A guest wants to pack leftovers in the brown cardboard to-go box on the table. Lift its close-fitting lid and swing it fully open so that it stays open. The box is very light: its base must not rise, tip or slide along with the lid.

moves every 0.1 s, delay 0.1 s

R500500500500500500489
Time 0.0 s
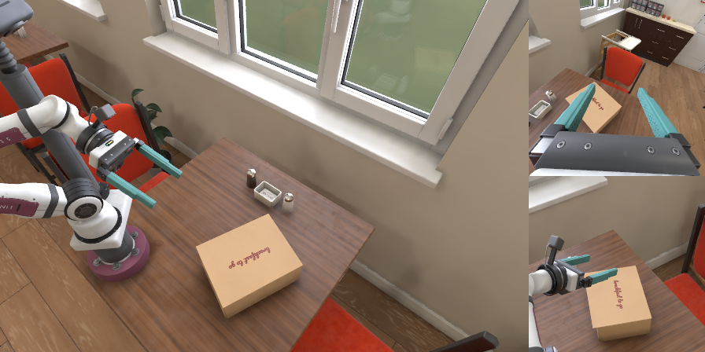C548 R452619347581545463464489407080

R502506503502501503500
R505514508505503507477
R508524514509505511500
R511534519514508514481
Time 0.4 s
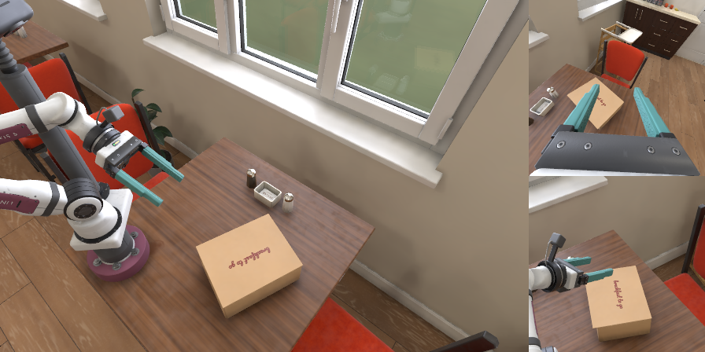C548 R454623349577552463462491408058

R514542522519512516500
R516547523522516516489
R518548524522519513500
R519547524519521510488
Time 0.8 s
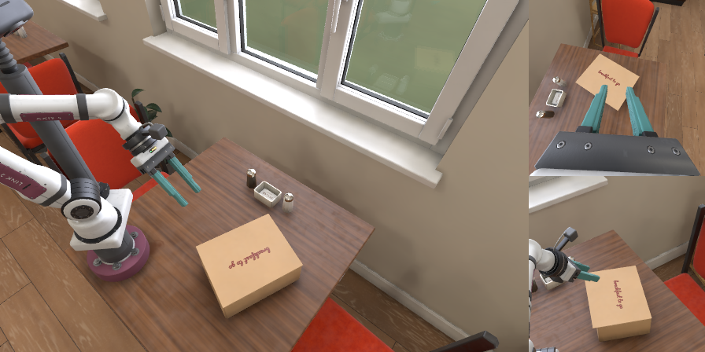C548 R460642358554578468443506418035

R516544523512520508500
R512542521503518507489
R509538518494515505500
R507535514487512503488
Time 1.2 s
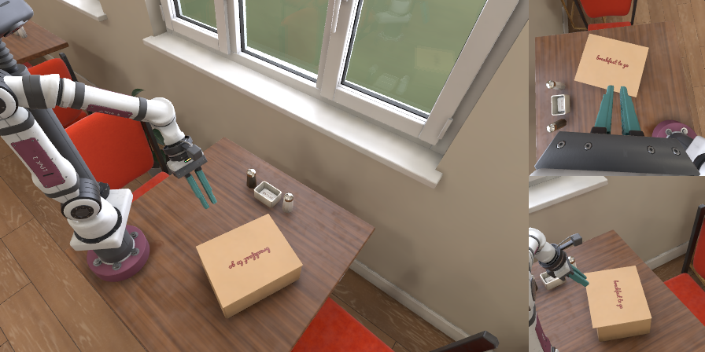C548 R467661368534587464421506439012

R507531511483509501500
R507527509480507498500
R507524508478506494500
R507522508478504491500
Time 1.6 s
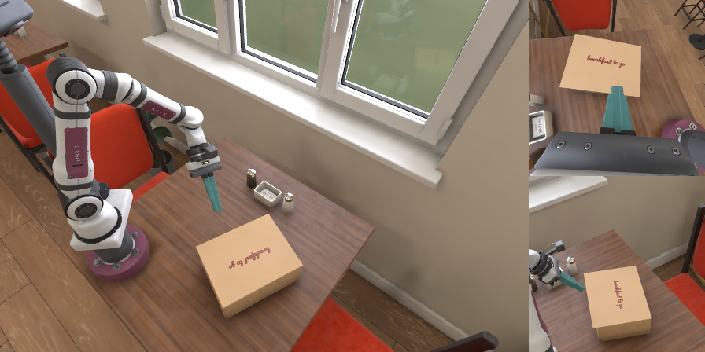C548 R470674372527572437413490451000

R507520509478502488500
R507519510478499486500
R505518510480497485500
R503517510483497485500
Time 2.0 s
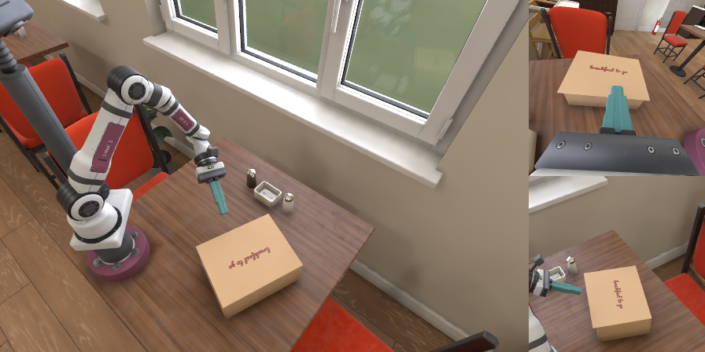C548 R473683376536541416410491457000

R502514508487496487500
R501511506491496490500
R500508504494497493500
R500505502497498496500
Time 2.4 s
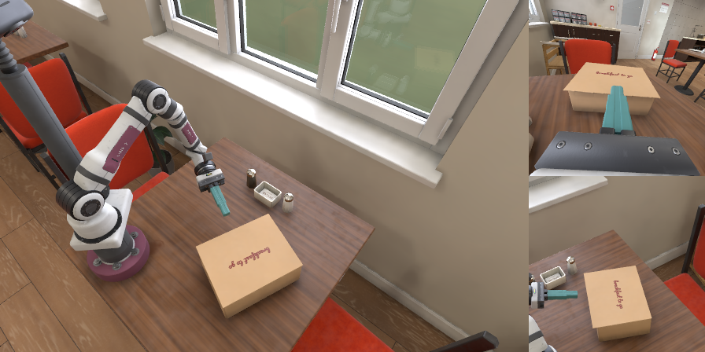C548 R473688380546517413412499453000

R500502501499499499500
R500501500499500500500
hold
hold
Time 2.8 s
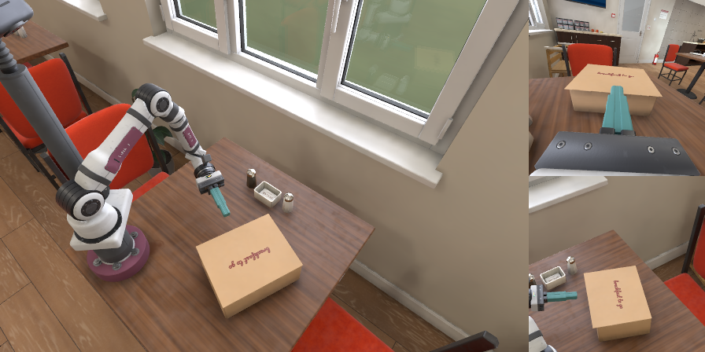C548 R473690380547514413412500452000

hold
R500507501
R501516500
R502523498
R504525494
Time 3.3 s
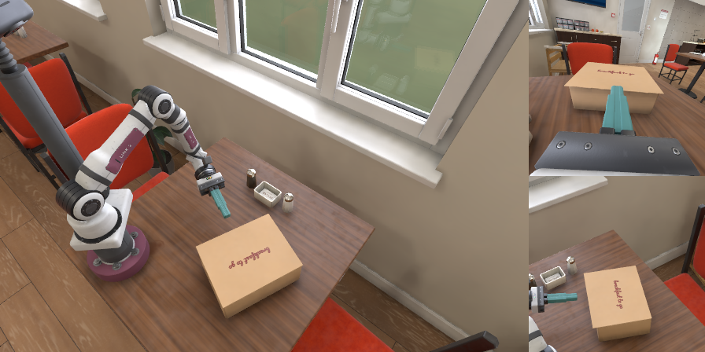C548 R474693380547514413412500452000

R508521487
R511514481
R510507482
R508503487
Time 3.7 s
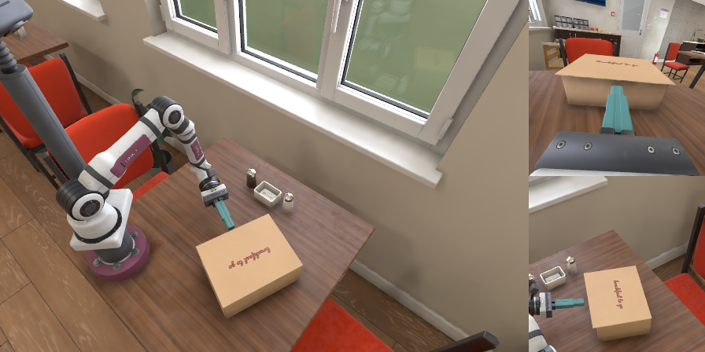C548 R477702375547513413412500453000

R505499492
R502496496
R501492498
R500488499501500500500
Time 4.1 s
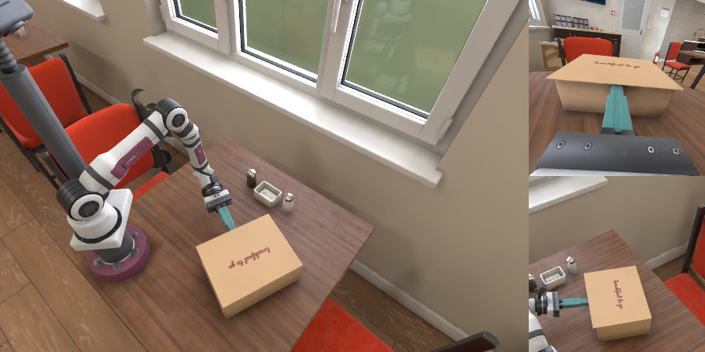C548 R479702370547514413412500452000

R500482500
R501477499502500501500
R502472497503500502500
R503468495503500502500
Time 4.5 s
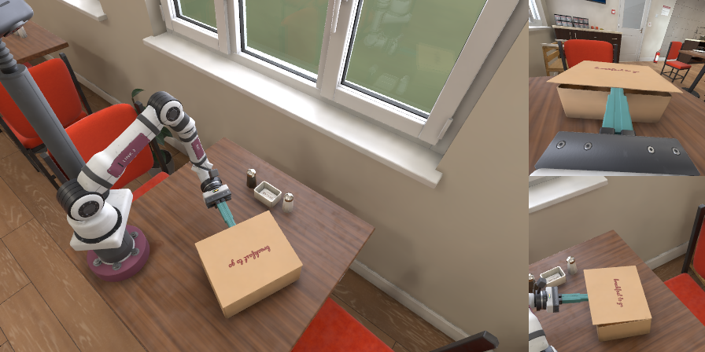C548 R479694370547516413412500452000

R504466492505500503500
R506463488508500504500
R509462484511500506500
R511463481513501507500
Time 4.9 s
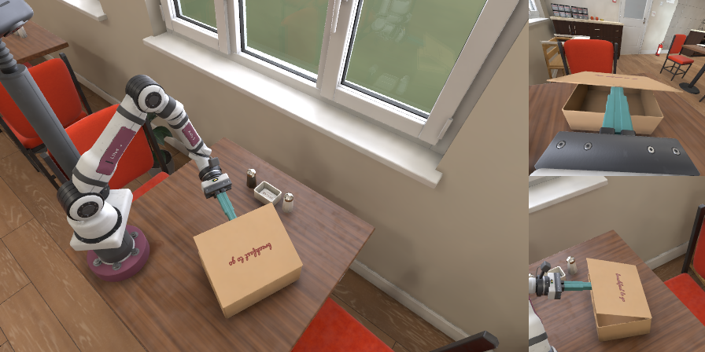C548 R481679366547527416412500452000

R512465477514501508500
R514468474515500508500
R516471472515499509500
R518475470515500509500
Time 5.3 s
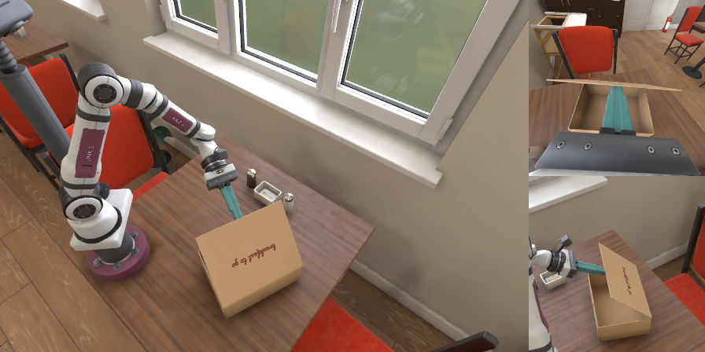C548 R487664357541551424412500452000

R519479467515500508500
R520483465514500507500
R519488466512500507500
R518492468510500506500
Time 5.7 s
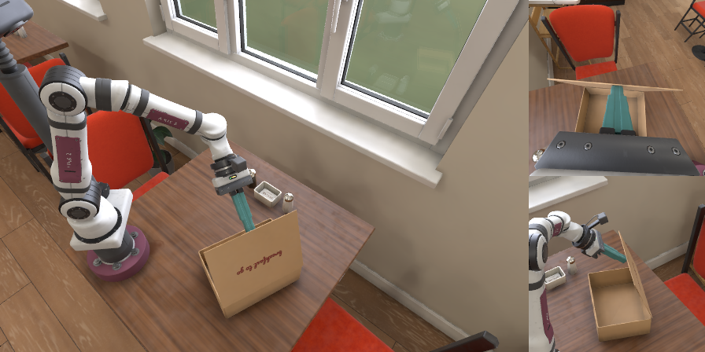C548 R495655342533572439412500452000

R516496471508500504500
R514500475506500503500
R512502481503500502500
R509502486501500501500
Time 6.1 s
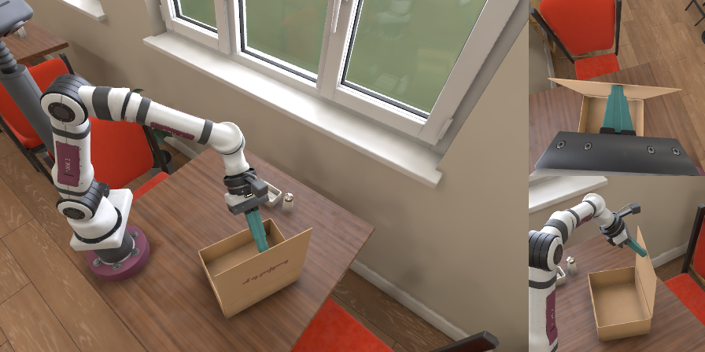C548 R501652330528582449412500452000

R506502490501500500500
R503502494
R501501497
hold
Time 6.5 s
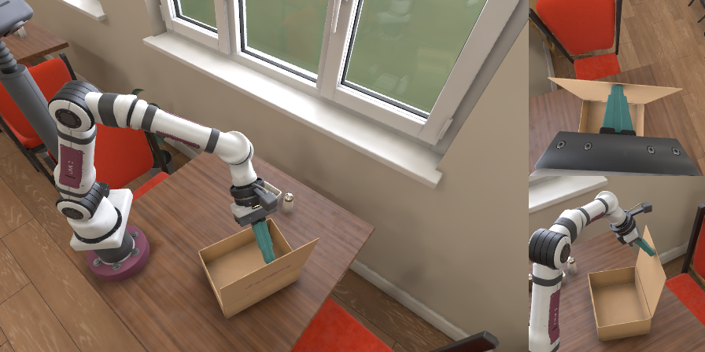C548 R504653325527583451412500452000

hold
R496493507
R492485515500500500524
R488478523
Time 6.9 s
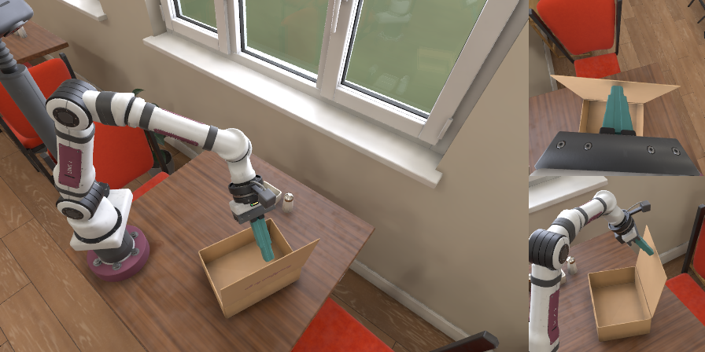C548 R503651327527583451412500452000

R485473529500500501540
R483471530500500501540
R484472529500500500540
R487478523501500500540
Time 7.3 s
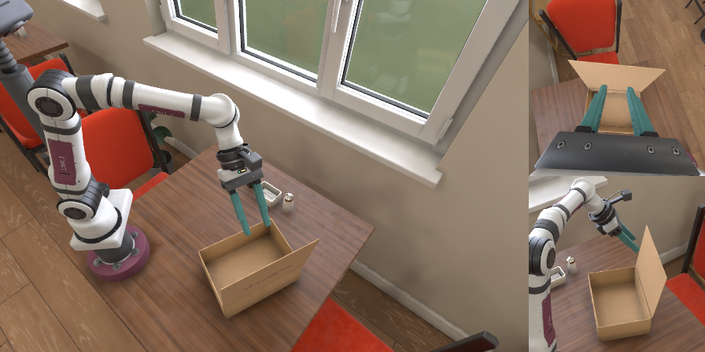C548 R496639339527582451413500452044

R491485516501501501529
R495493509
hold
hold
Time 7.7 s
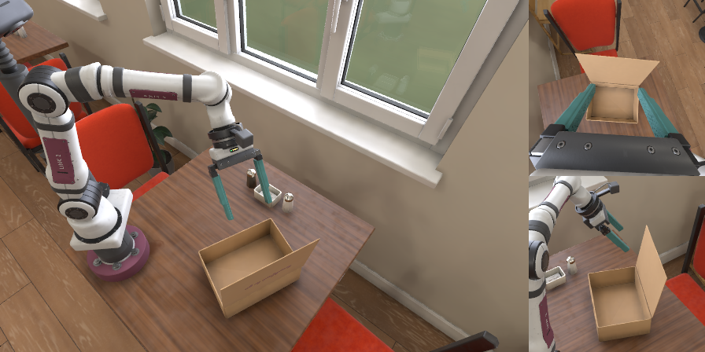C548 R493633345527583451412500452080

hold
hold
hold
hold
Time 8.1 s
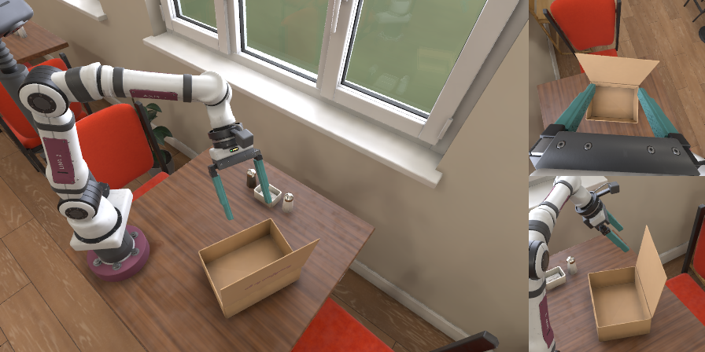C548 R493634345527583451412500452080

hold
hold
hold
hold
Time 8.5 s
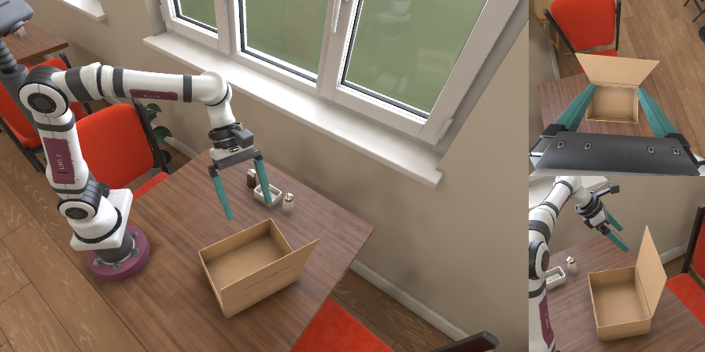C548 R493634345526583451412500452080

done
